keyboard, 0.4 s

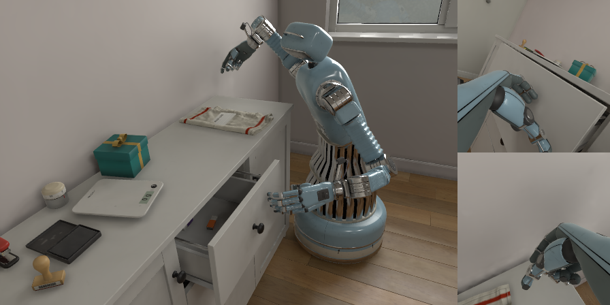R -45 418 1572, -50 65 -58, -49 34 80, 14, tips 17 62 127, 16 116 128, 7 70 82, -9 63 71, -21 61 63. L 133 682 956, -64 34 69, 76 14 64, 96, tips 16 -33 126, 25 -144 128, 7 -146 127, -11 -147 122, -27 -149 106. Camera 806, -4 48 88, 100 7 0

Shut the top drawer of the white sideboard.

R> x2 L> a51 w27 index 1 -1 0
